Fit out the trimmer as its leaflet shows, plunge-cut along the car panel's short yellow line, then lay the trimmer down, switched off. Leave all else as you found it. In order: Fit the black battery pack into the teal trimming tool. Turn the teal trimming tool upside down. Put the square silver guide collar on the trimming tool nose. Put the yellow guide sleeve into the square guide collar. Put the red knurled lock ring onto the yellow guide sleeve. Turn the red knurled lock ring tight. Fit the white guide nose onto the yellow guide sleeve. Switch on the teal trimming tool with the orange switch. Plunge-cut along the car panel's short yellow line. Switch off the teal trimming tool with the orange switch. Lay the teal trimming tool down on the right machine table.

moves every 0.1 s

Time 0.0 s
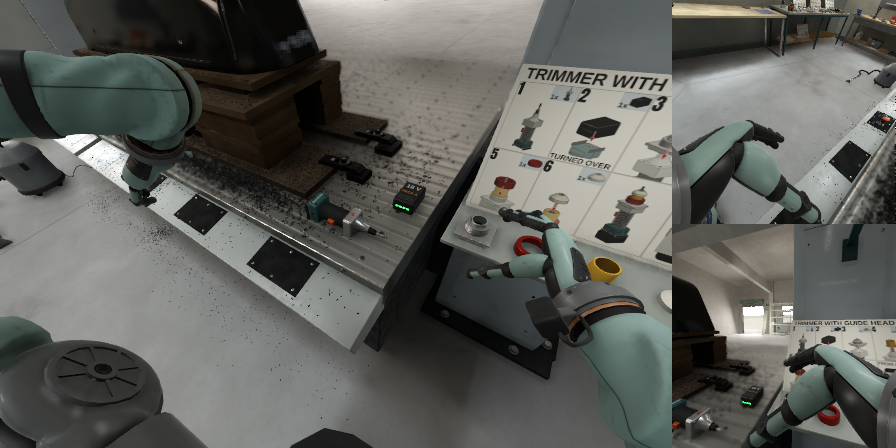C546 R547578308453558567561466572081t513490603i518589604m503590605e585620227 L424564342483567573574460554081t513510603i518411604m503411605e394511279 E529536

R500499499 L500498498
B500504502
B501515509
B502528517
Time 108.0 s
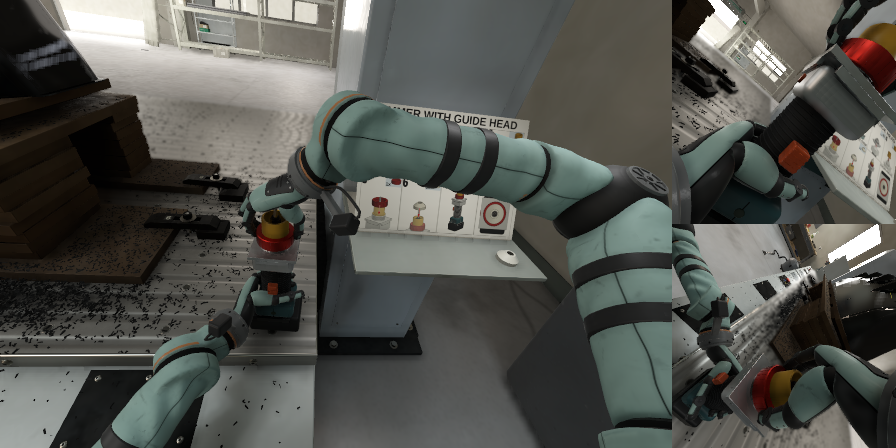C536 R487569331505595530401501515049t513508605i518571606m503570605e581532313 L494601334592500539539499408021t510489607i521452599m504459599e435623230 E476520

R497498499501556500500
R498498499501556500500
R498498500501557500500
R498498501501557499500
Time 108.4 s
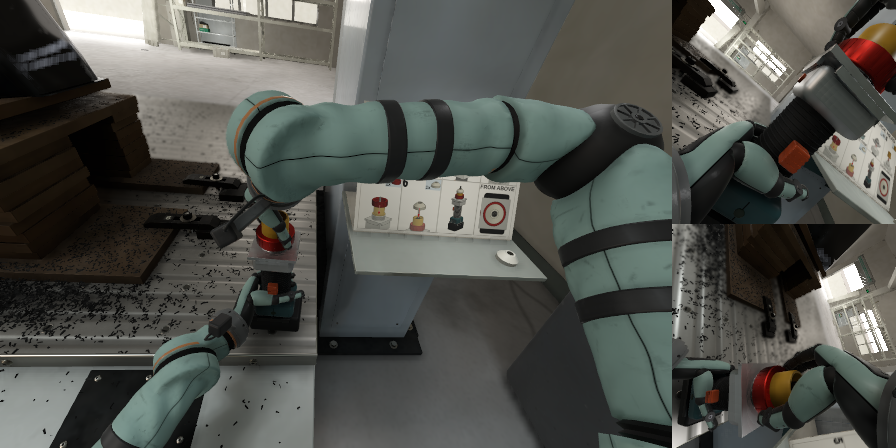C536 R487569331524595518437501578049t513508605i517571605m503569605e563519310 L494601334592500539539499408021t510489607i521452599m504459599e436623230 E476520

R499498500501555499500
R499497500501550499500
R500497500501543499500
R500497500501531499500
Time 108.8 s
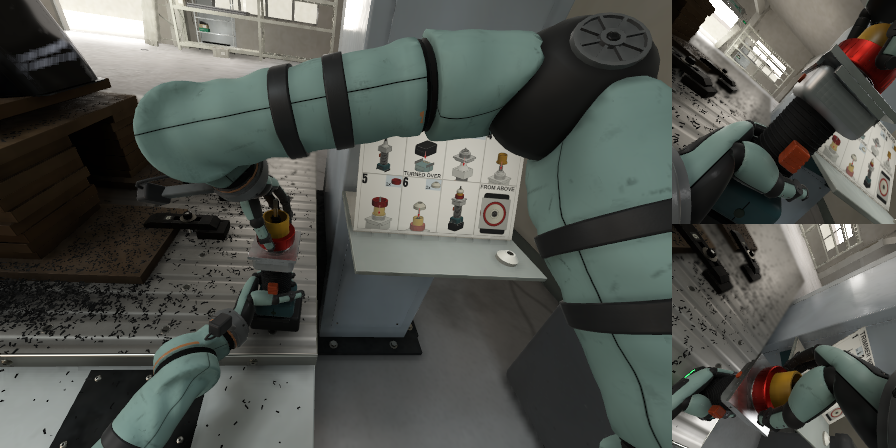C536 R487569331530595493518501598049t512508605i517571605m503569605e542508301 L494601334592500539539499408021t510489607i521452599m504459599e436623230 E476520

R500497499501519499500
R500497499501509500500
R500497499501503500500
hold
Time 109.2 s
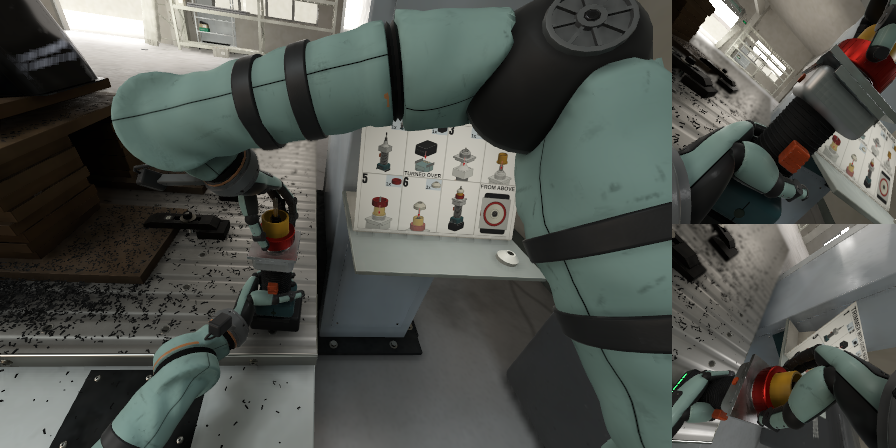C536 R487569331529595489535500593049t512508605i517571605m503569605e537506298 L494601334592500539539499408021t510489607i521452599m504459599e436623230 E476520

hold
R500497498500503500500t501522497i500487499m501492499
R500497498500505500500t500507500i500496500m500497500
Rt500499500i500501500m500501500
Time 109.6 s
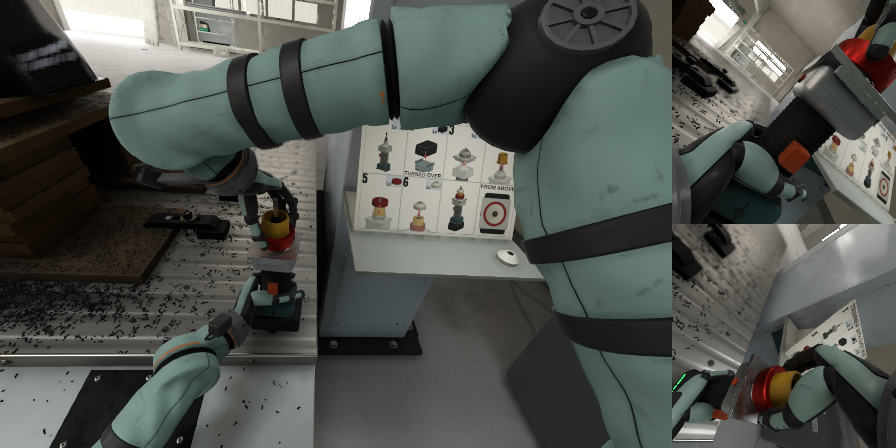C536 R487569331529595488538500592050t512508605i518571605m503569606e536506298 L494601334592500539539499408021t510489607i521452599m504459599e436623230 E476520

R500497499500497500500t500499500
R500498499500487500500t500499500i500502500m500502500
R500498498500476500500t500499500i500502500m500502500
R500498497500465500500t500495500i500506500m500506500
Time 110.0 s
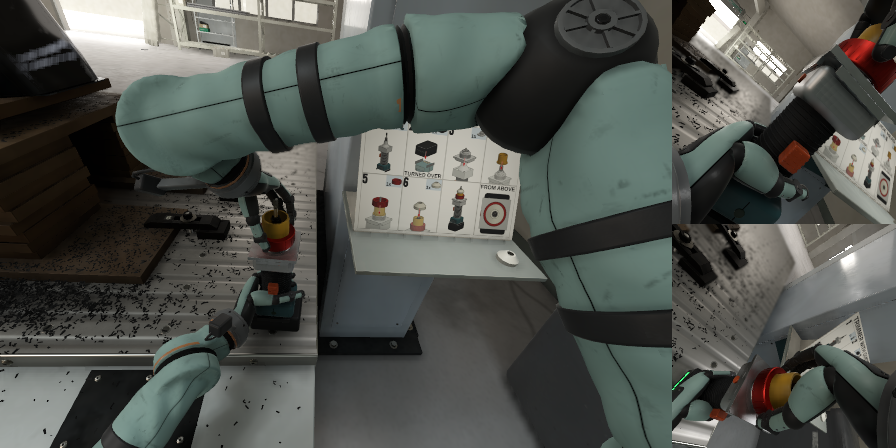C536 R487569331531595493521500598055t512505605i518573605m503572606e541507300 L494601334592500539539499408021t510489607i521452599m504459599e436623230 E476520

R501499496500456500500i500504500
R501499496500450500500t500497500i500502500
R501498497499447501500t501500500
R502498497499446501500
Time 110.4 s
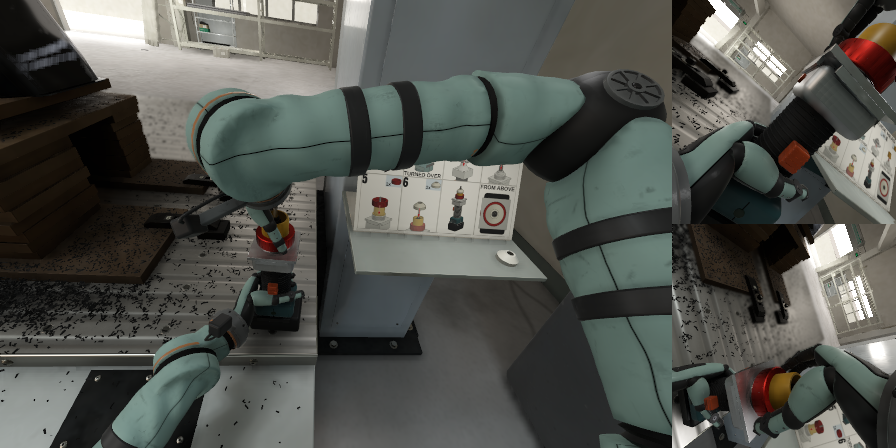C536 R486569331529595513458500591063t512501605i518577605m503576606e561517310 L494601334592500540540499408021t510489607i521452599m504459599e436624230 E476520

R503499497500446500500
R503499498500446500500t500501500
R502499498499446501500
R502499499499446501500
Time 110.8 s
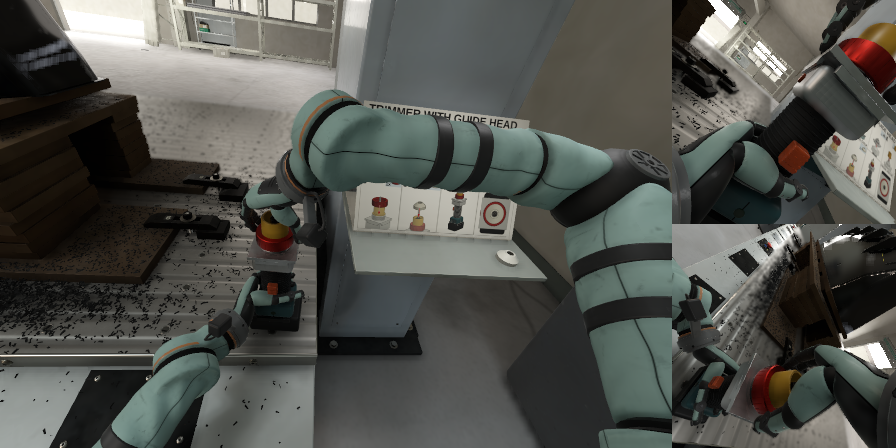C536 R487569330508595530402501522062t513502605i518577605m503577606e579531313 L494601334592500540540499408021t510489607i521452599m504459599e436624230 E476520

R502499500499445500500
R501499500499446500500
R501499499499447501500m501500500
R500498499499452501500
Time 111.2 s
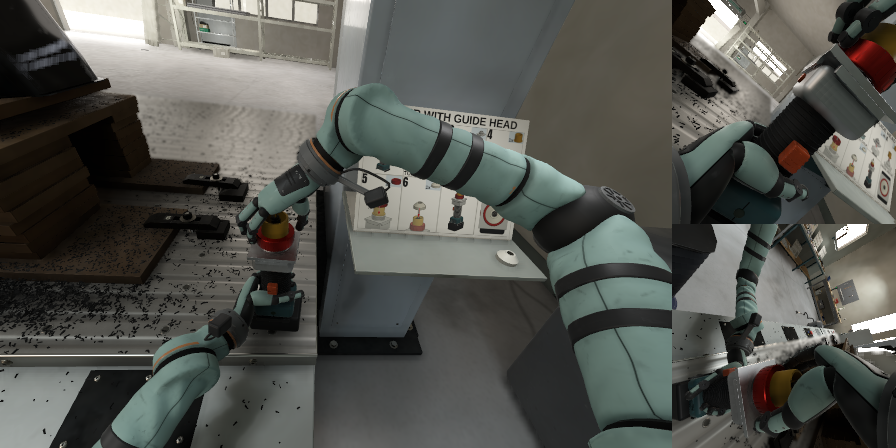C536 R487569331483595526418501443062t513502605i518577605m503577606e580543315 L494601334592500540540499408021t510489607i521452599m504459599e436623230 E476520

R500498499499459500500
R500499498499470500500
R499499498499481500500
R499498498499491500500
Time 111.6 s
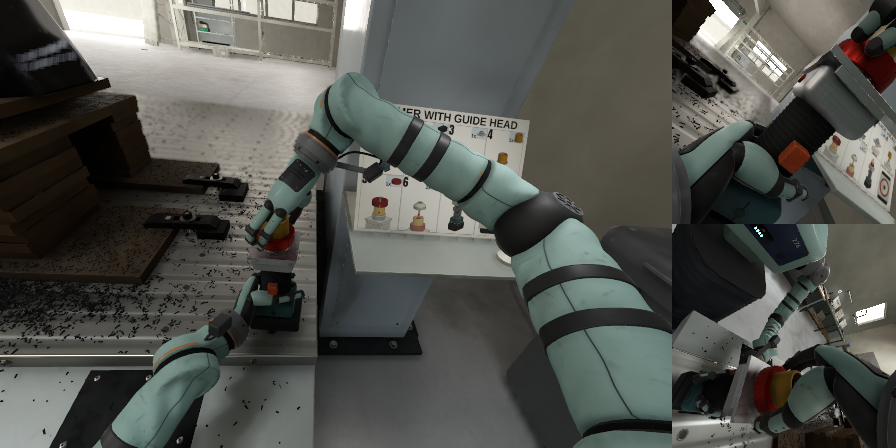C536 R487569331473595516450500413062t513502605i518577605m504577606e571546318 L494601334592500540540499408021t510489607i521452599m504459599e436624230 E476520

hold
hold
R500499498500500499500
hold
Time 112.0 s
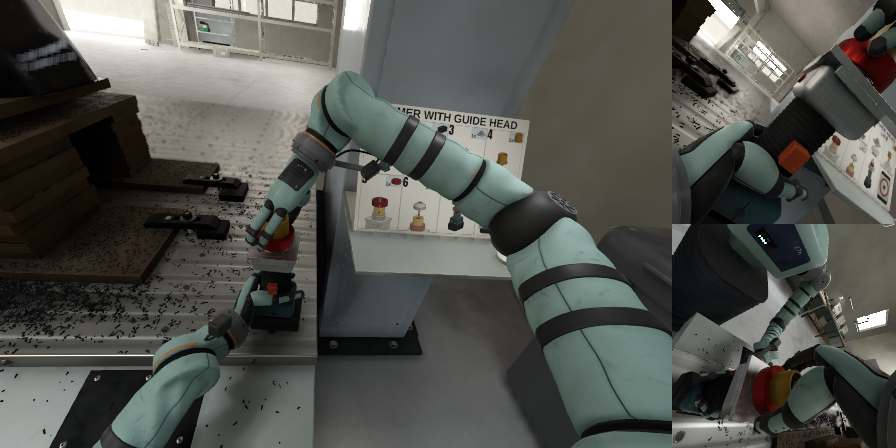C536 R487569331472595514455500411062t513502605i518577605m504577606e570546318 L494601334592500540540499408021t510489607i521452599m504459599e436624230 E476520

hold
R500498498500498500500t500501500i500497500m500498500
R500498498500497500500t500503500i500495500m500495500
R500499499500497500500
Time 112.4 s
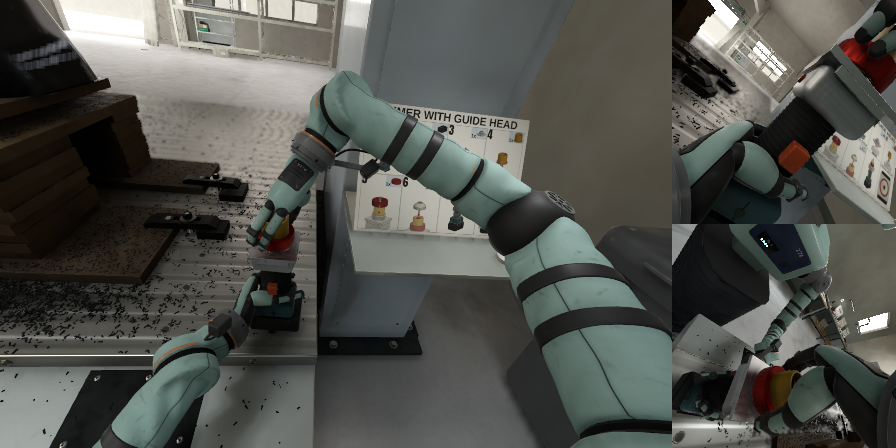C536 R487569331472595513457500410059t513503605i518574605m504575606e570546318 L494601334592500540540499408021t510489607i521452599m504459599e436624230 E476520

R500499499501497500500t500503500i500495500m500495500
Rt500503500i500501500m500495500
R500498498500502500500t500503500i500501500m500495500
R500498498500510500500t500503500m500500499
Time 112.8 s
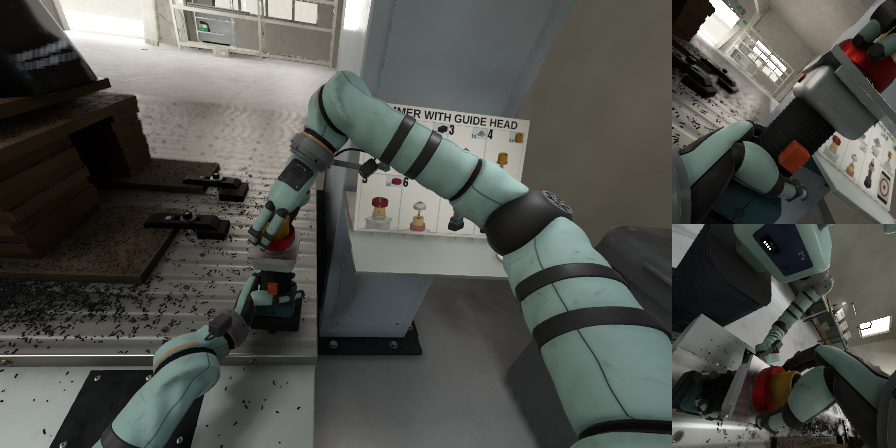C536 R487569331472595513458500409054t513505605i518574605m504571606e569546318 L494601334592500539539499408021t510489607i521452599m504459599e436623230 E476520

R500498498500519500500t500508500i500493500m500497499
R500498497500531500500t501519498i500486499m500493498
R499498497501542500500t502527496i500480498m500488498
R498498497501550500500e524480490
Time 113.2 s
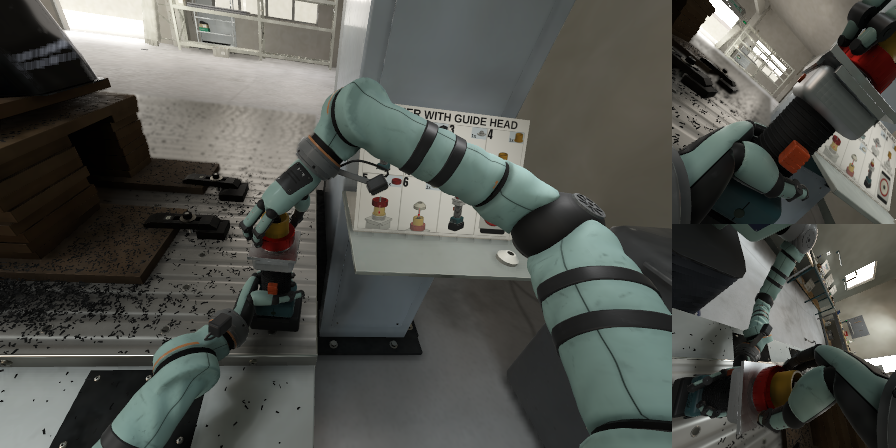C536 R487569331479595522428501430051t512508605i518572605m504571605e578544316 L494601334592500539539499408021t510489607i521452599m504459599e436623230 E476520

R498498497500554500500t503527495i499480497m500487498
R498498497500555501500
R498498498501556501500
R498498498501556500500
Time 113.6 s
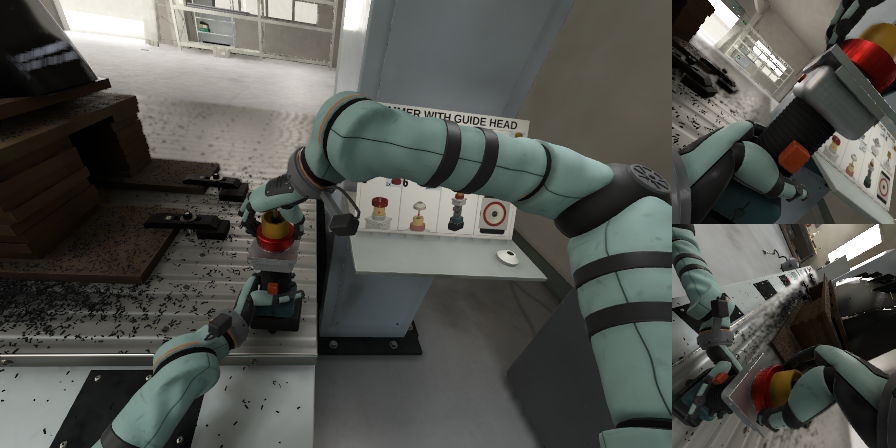C536 R487569331505595530401501515050t513508605i518571605m503569605e581532313 L494601334592500539539499408021t510489607i521452599m504459599e435623230 E476520

R497498499501556500500
R497498500501556500500
R498498500501556500500
R498498500501557499500
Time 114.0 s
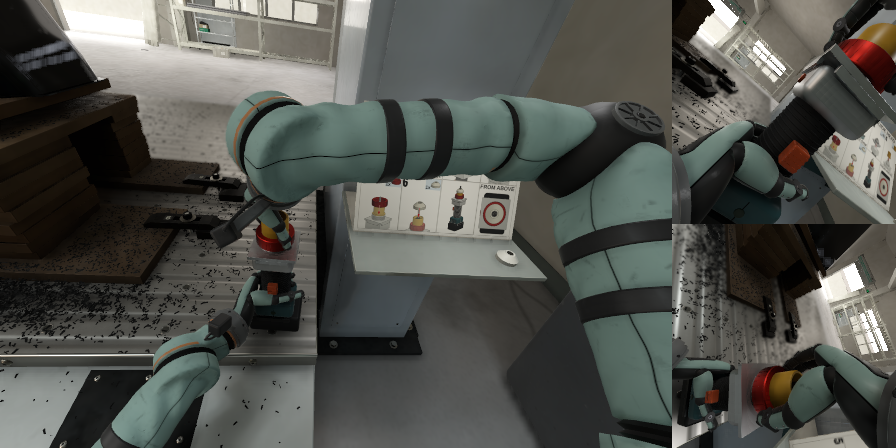C536 R487569331526595515446501584050t513507605i518570605m503569605e563518310 L494601334592500539539499408021t510489607i521452599m504459599e435623230 E476520

R499498500501556499500
R499497500502550499500
R500497500501542499500
R500497500501530499500
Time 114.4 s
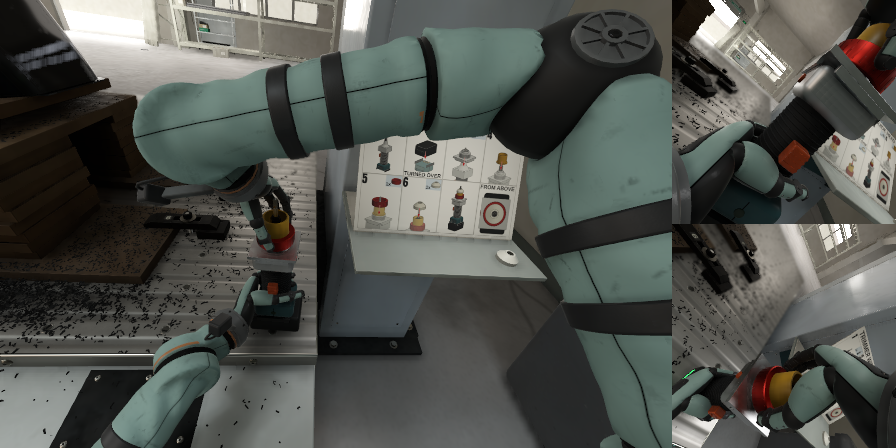C536 R487569331531595496511501599050t513507605i518570605m503569605e542507301 L494601334592500539539499408021t510489607i521452599m504459599e436623231 E476520

R500497499501519499500
R500497498501510500500
hold
hold
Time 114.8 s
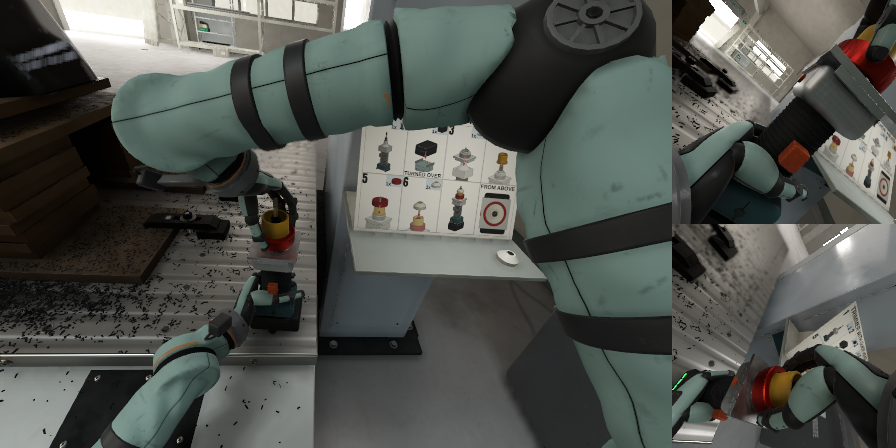C536 R487569331529595489536500593050t513507605i518570605m503569605e537506298 L494601334592500539539499408021t510489607i521452599m504459599e436623230 E476520

R500497499500503500500t501522497i499486499m501492499
R500497499500505500500t500507500i500495500m500497500
Rt500499500i500501500m500501500
R499497498500497500500t500499500i500501500m500501500
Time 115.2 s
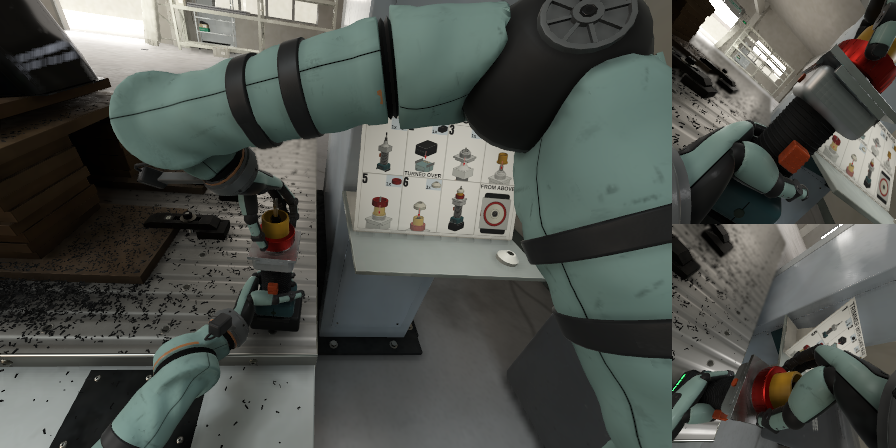C536 R487569331528595488539500592051t513506605i518571605m503569606e536506297 L494601334592500539539499408021t510489607i521452599m504459599e436623230 E476520

R499498498500487500500t500499500i500502500m500502500
R500498498500476500500t500498500i500502500m500502500
R501498497500465500500t500496500i500505500m500506500
R501499497500456500500i500504500
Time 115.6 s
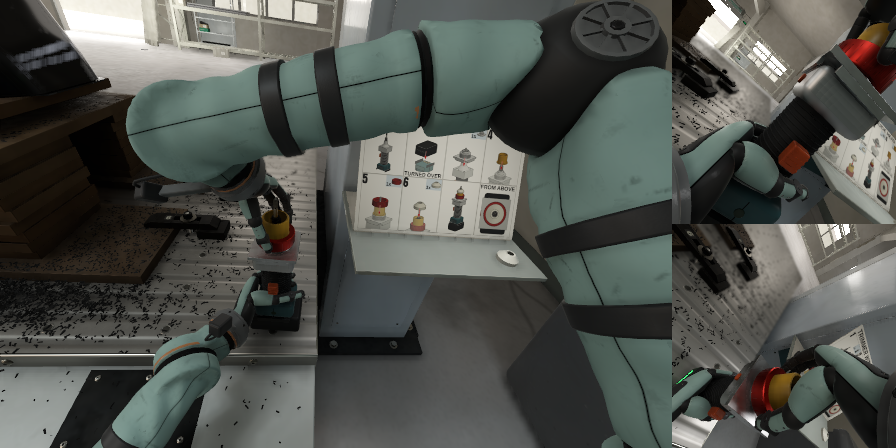C536 R487569331531595498506500600058t513503605i518574605m503573606e545508302 L494601334592500540539499408021t510489607i521452599m504459599e436624230 E476520

R501499497500450500500t500499500
R501498497500447500500
R502498497499446500500
R503499497499446501500
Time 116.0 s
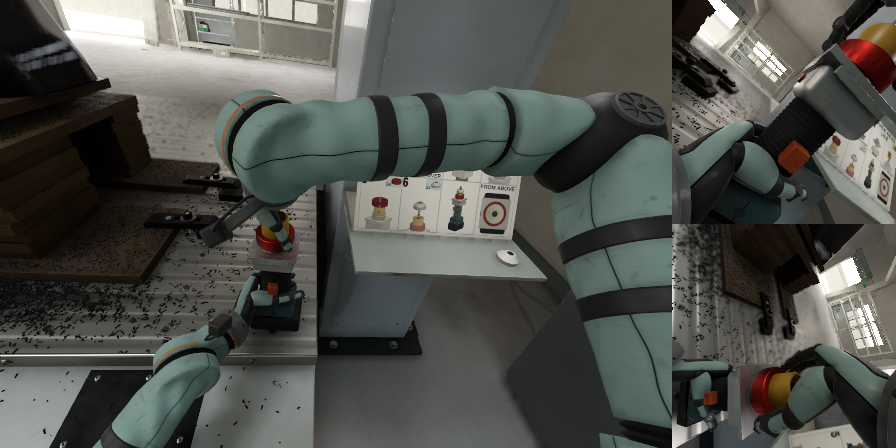C536 R486569331524595521433501574062t513502605i518577605m503577606e566520311 L494601334592500540540499408021t510489607i521452599m504459599e436624230 E476520

R503499497499446501500
R502499498500446500500
R502499499500446500500
R502499499499446501500
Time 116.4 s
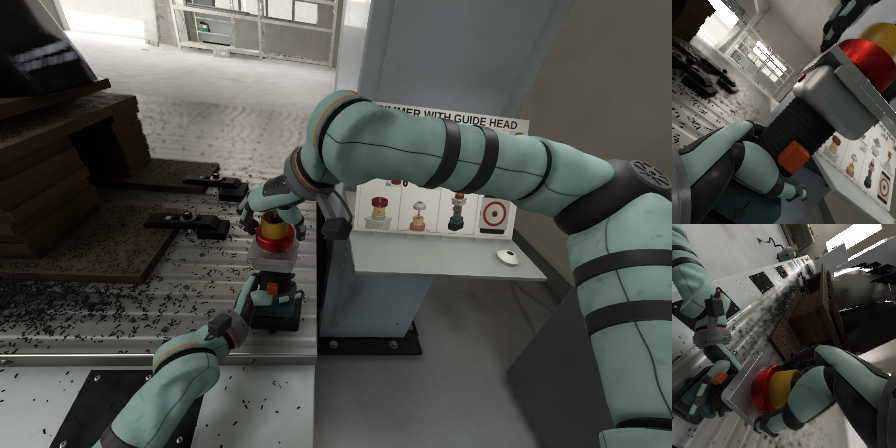C536 R487569331502595532400502501062t513502605i518577605m503577606e582534313 L494601334592500540540499408021t510489607i521452599m504459599e436624230 E476520

R502499500498446501500
R501499500498447500500
R500499499499452500500
R499498499499459501500
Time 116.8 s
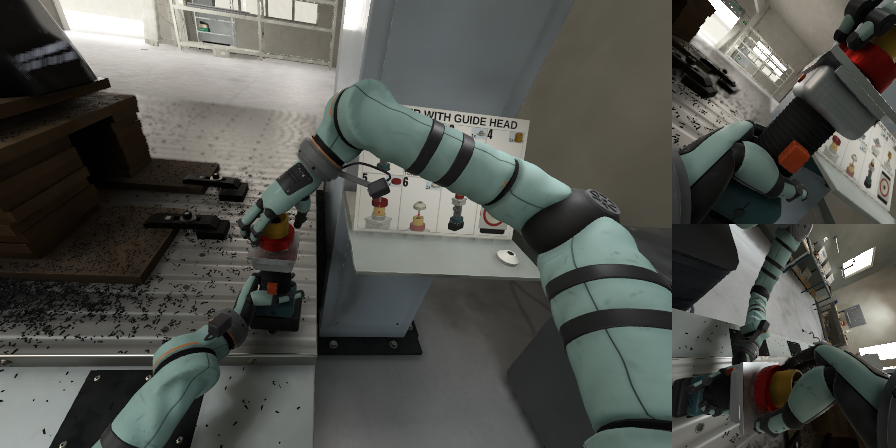C536 R487569331479595523428501430062t513502605i518577605m503577606e578544316 L494601334592500540540499408021t510489607i521452599m504459599e436623230 E476520

R499498498499470500500
R500499498499481500500
R500498498499490500500
hold
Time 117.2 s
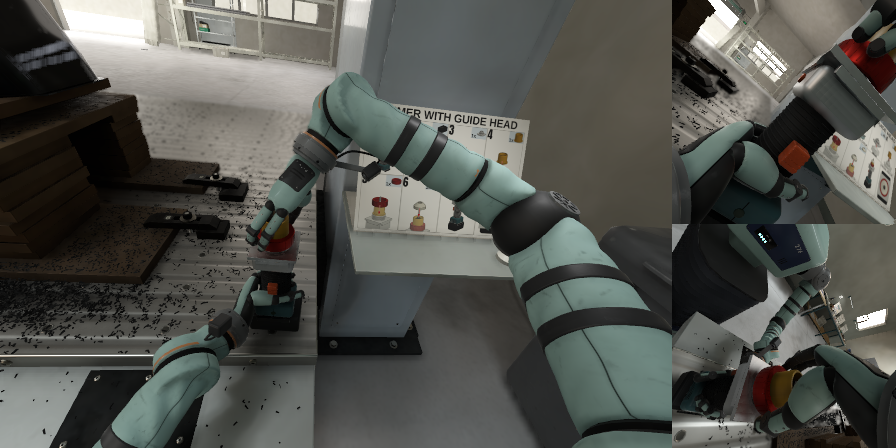C536 R487569331472595514454500411062t513502605i518577605m503577606e571546318 L494601334592500540540499408021t510489607i521452599m504459599e436624230 E476520

hold
R499499498500499499500t500502500i500497500m500497500
R500499498500497499500t500504500i500495500m500495500
R500499498500497500500i500495500
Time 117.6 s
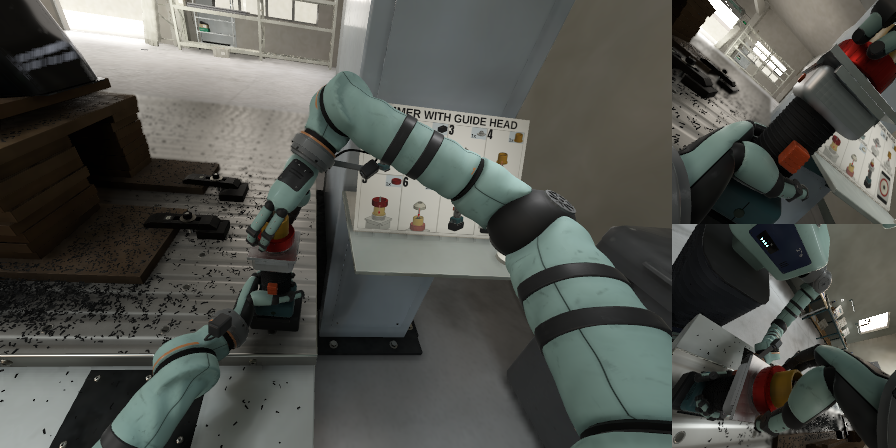C536 R487569331472595513457500410059t513503605i518575605m503574606e570546318 L494601334592500539539499408021t510489607i521452599m504459599e436623230 E476520

R500499498501497500500t500504500i500494500m500495500
R500498499501499500500t500504500i500500501m500495500
R500498499500502500500t500499500i500501500m500495500
R500498498500509500500t500508500i500493500m500497499
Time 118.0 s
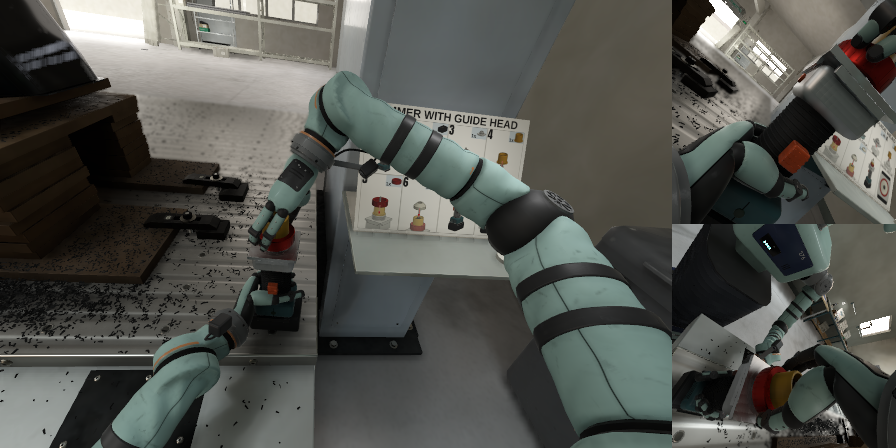C536 R487569331472595513458500409054t513506605i518574606m503571606e570546318 L494601334592500539539499408021t510489607i521452599m504459599e436623230 E476520

R500498497500517500500t501519498i500485498m500494498
R500498497500528500500t502529496i499481498m500491498
R499498497500539500500t502528495
R498498497501547500500t502529494i499481497m501489498e523483491
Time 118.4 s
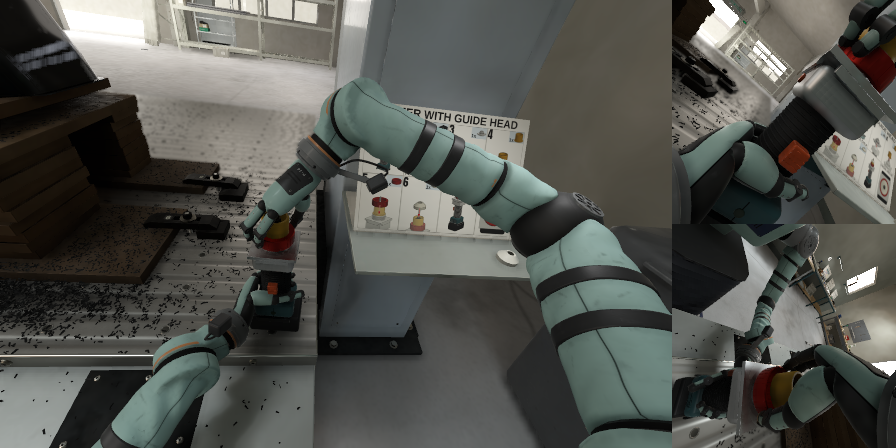C536 R487569330480595523425500434051t513508605i518571605m503570605e578544316 L494601334592500539539499408021t510489607i521452599m504459599e436623230 E476520

R498498498501551500500
R498498498500552501500t502528495
R498498498500552501500
R498498498501551500500
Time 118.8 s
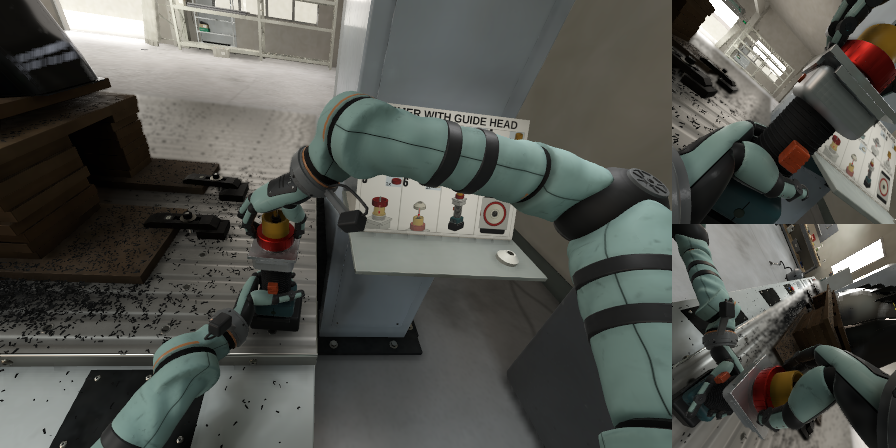C536 R487569331502595530400501506050t513508605i518571605m504570605e582533313 L494601334592500539539499408021t510489607i521452599m504459599e435623230 E476520

R498498499501548500500
R498498500501542500500
R499498500501536500500
R499498499501530500500
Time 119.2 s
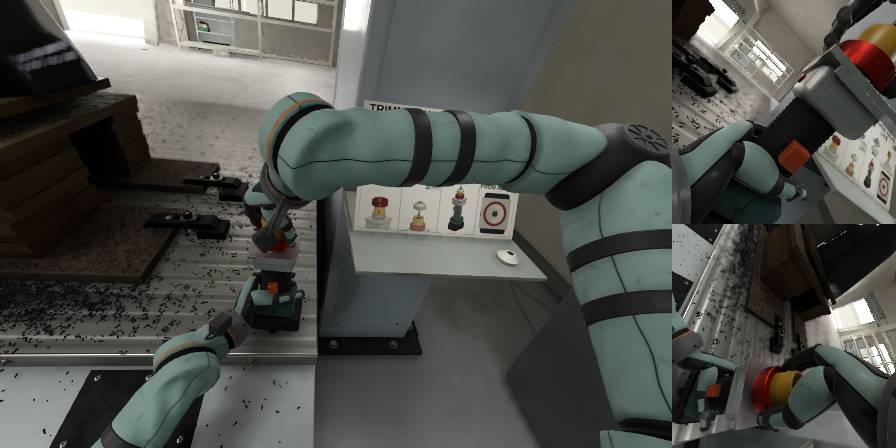C536 R487569331520595523424501565050t513508605i519571605m504570605e570523312 L494601334592500539539499408021t510489607i521452599m504459599e436623230 E476520

R500498499501525500500
R500497499501523500500
R500497499500522499500
R500497499500522499500t506528495
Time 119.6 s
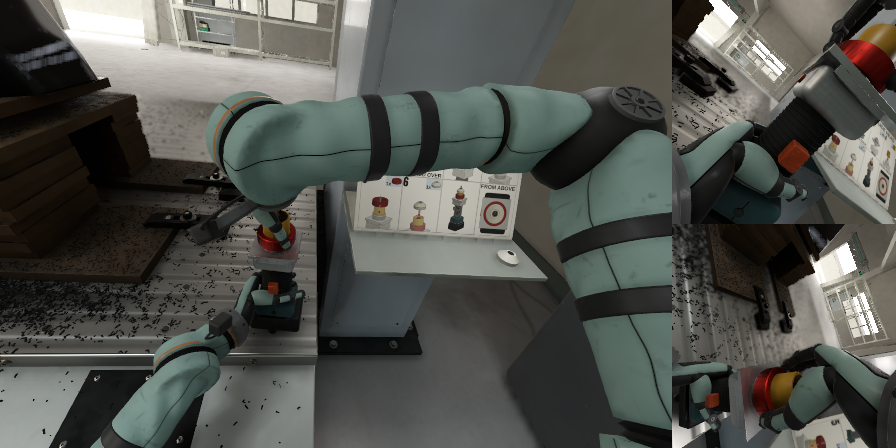C536 R487569331526595516448500585050t510507605i520570605m504570605e561517309 L494601334592500539539499408021t510489607i521452599m504459599e435623231 E476520

R500497499501522500500
R500497499501520500500t509529495i497482498m499489498
R501498499500517500500
R501498499500513499500t511529495
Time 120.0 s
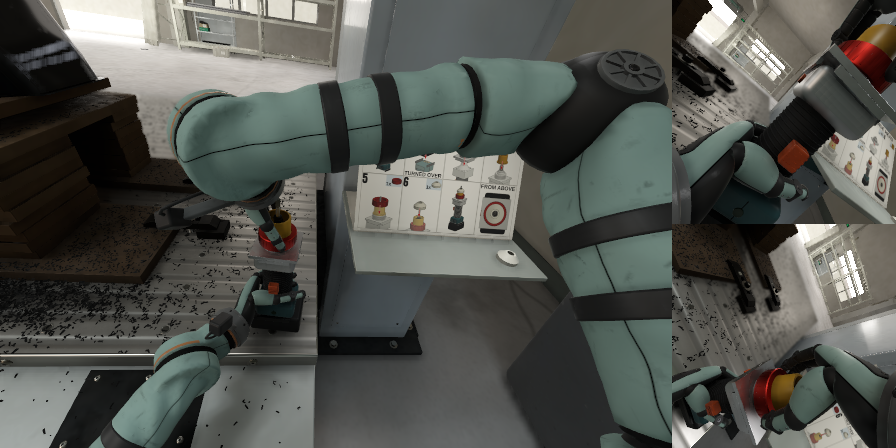C536 R487569331530595507478499597050t508507604i520569605m504570605e553512306 L495601334593500538538499407021t510489607i521452599m504459598e435623231 E476520

R501498499500509499500t512529494
R501498499499506500500
R501498499t514529494
hold
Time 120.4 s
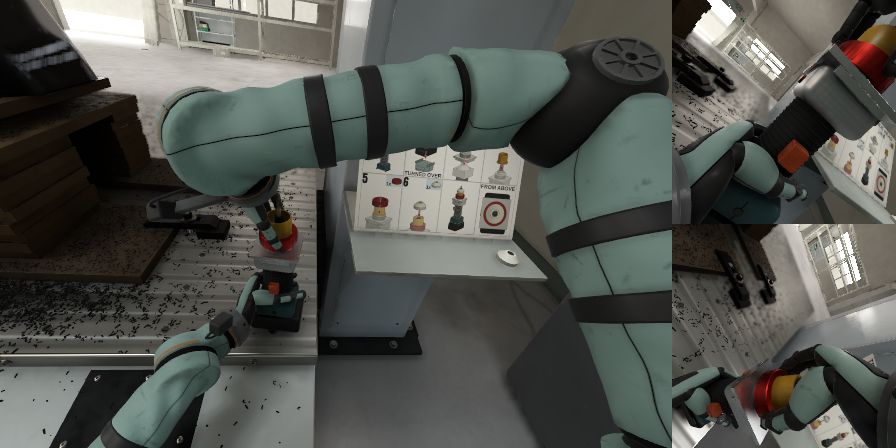C536 R486569331530595505485500599050t509507604i520569605m504570605e551510305 L495601334593500538538499407021t510489607i521452599m504459598e435623231 E476520

hold
R501498498500498500500t507515499i498492499m499494499
R501498498500495500500t499500500i500499500m500499500
R502498499500497499500t499499500i500501500m500501500
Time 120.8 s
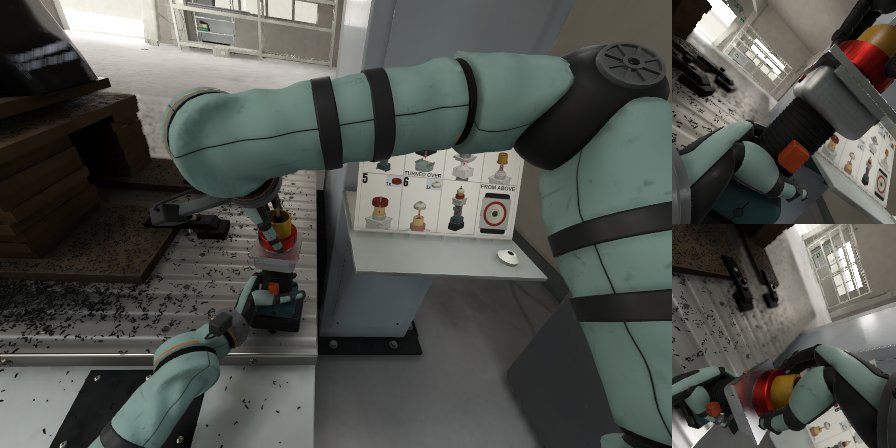C536 R487569331530595507479500598052t509506604i521570605m504571605e552511306 L495601334593500538538499408021t510489607i521452599m504459598e435623231 E476520

Rt499499500i500502500m500502500
R500498498500500500500t499499500i499502500m500503500
R500496498t499498500i500502500m500503500
R500489498t501493500i499508500m500508500
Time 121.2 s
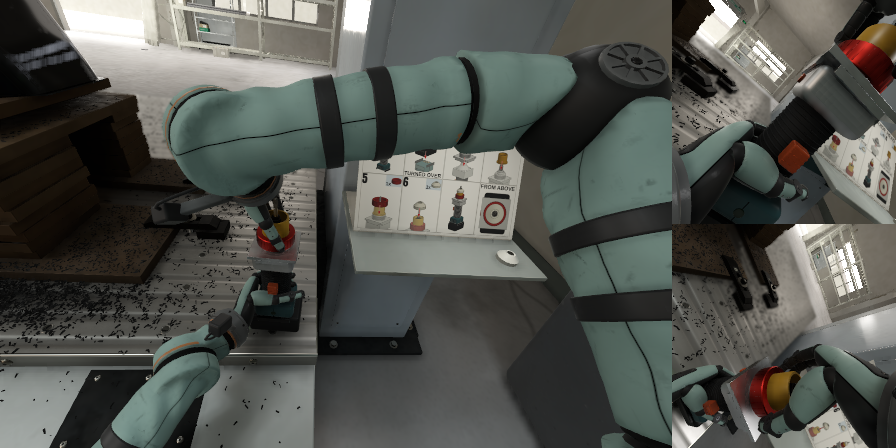C536 R487568331530595507479500598057t508503604i520573605m504574605e552511306 L494601334592500539539499408021t510489607i521452599m504459598e436623230 E476520

R500482498t503495500i498507500m500506500
R500474499i498505500m499504500
R502469499t503500500i498501500
R510471501500501501500
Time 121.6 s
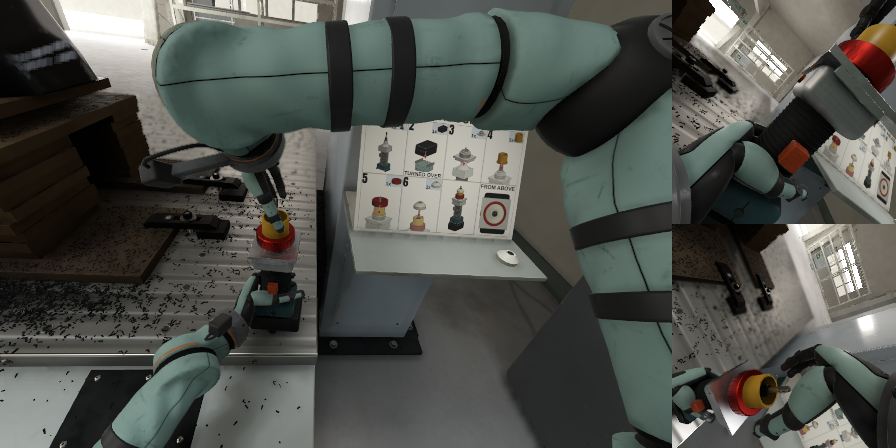C536 R488557331530595507479500598067t512499604i518579605m503579605e554507303 L494601334592500539539499408021t510489607i521452599m504459598e436624230 E476520

R521476504500502501500
R535483508500502502500
R548491511500503503500
R558497513500504504500
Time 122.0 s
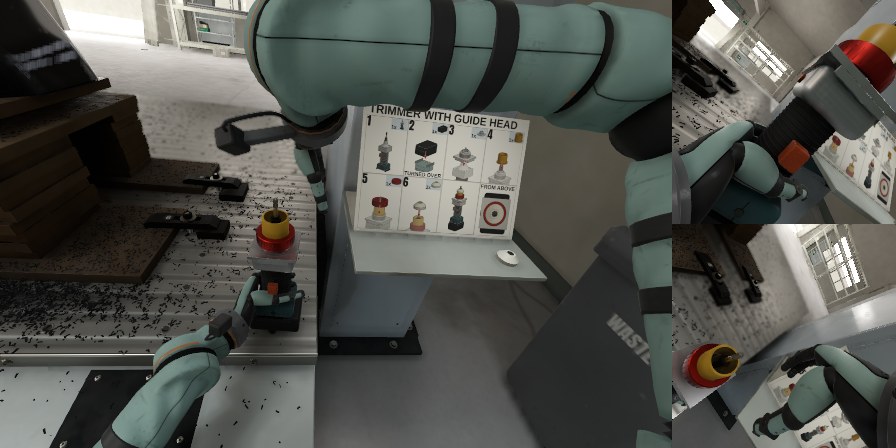C536 R505551336526596505483499599067t512500605i518579605m503579605e569506302 L494601334592500540540499408021t510489607i521452599m504459598e436624230 E476520

R564501514500505504500
R566504515499505504500
R565506515499505504500
R565509515500505503500
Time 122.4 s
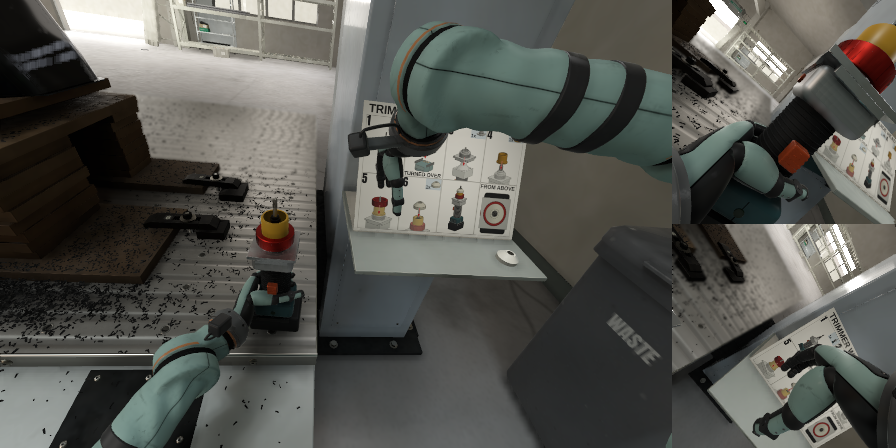C536 R533554343519598503490499600067t512500605i518579605m503579605e596516298 L494601334592500540540499408021t510489607i521452599m504459598e436624230 E476520

R565511515500505503500
R564512514500505504500
R564513514500505504500
R564514514500504504500
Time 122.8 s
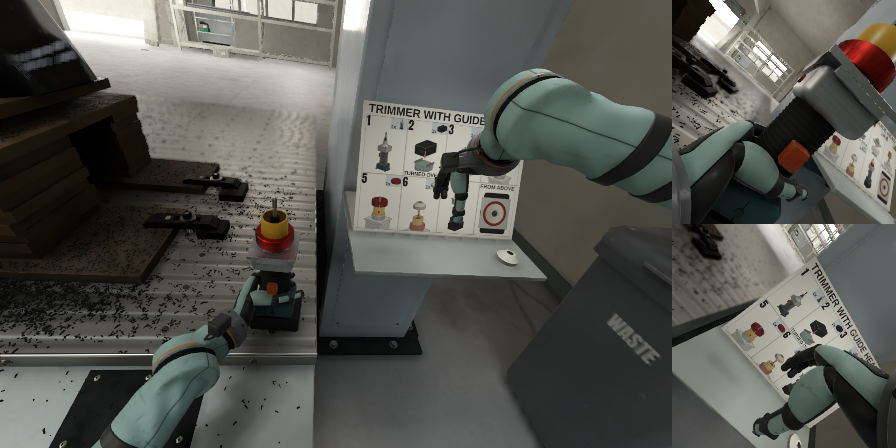C536 R558560350513599502497499600067t512500605i518579605m503579605e616528286 L494601334592500540540499408021t510489607i521452599m504459598e435624230 E476520

R563515514500504504500
R562516514500505504500
R562518514500505503500
R562520514501505503500
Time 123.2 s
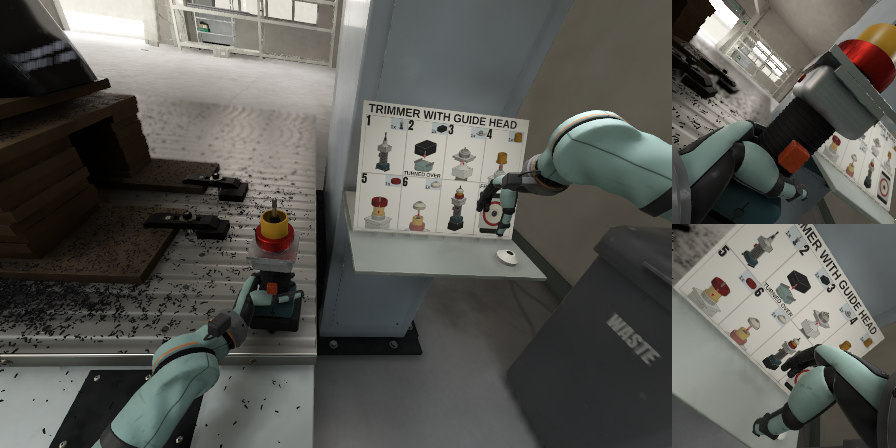C536 R589570358506600500504500600067t512500605i518579605m503579605e626535274 L494601334592500540540499408021t510489607i521452599m504459598e435624230 E476520

R559521514501504504500e508509487
R553519512500504504500e504508495
R544516510500503503500
R532512506501502501500
